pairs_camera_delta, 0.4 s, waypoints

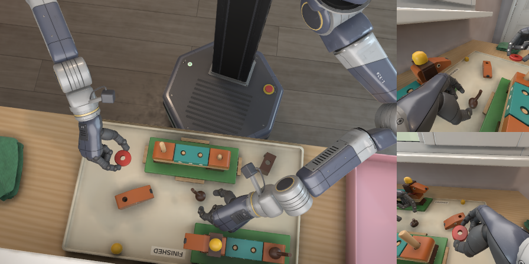R -196 64 954, 53 42 73, -34 90 -28, 23, tips 15 19 124, 15 71 125, 6 43 69, -10 40 61, -21 40 55. L 29 179 972, -43 -13 89, 68 -70 22, 25, tips 15 -19 124, 15 -74 126, 7 -43 74, -10 -40 66, -21 -39 60. Base. Camera 1053, 0 -29 -96

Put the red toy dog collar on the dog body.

R: position x=+48 y=-28 z=-61 rotation rx=+0.0 ry=-4.5 rz=-15.6 grip=-15 thumb thumb_x=+1 thumb_y=+14 thumb_z=-3 index index_x=+1 index_y=-13 index_z=-3 middle middle_x=+0 middle_y=+0 middle_z=-5 ring ring_x=+0 ring_y=+1 ring_z=-4 little little_x=+0 little_y=+1 little_z=-3 | L: position x=+0 y=+0 z=+0 rotation rx=+0.2 ry=-0.3 rz=-0.7 grip=+1 thumb thumb_x=+0 thumb_y=+0 thumb_z=+0 index index_x=+0 index_y=+0 index_z=+0 middle middle_x=-1 middle_y=+0 middle_z=+0 ring ring_x=+0 ring_y=+0 ring_z=+0 little little_x=+1 little_y=+0 little_z=-1 | base forward=+0 left=+0 turn_left=+0.0
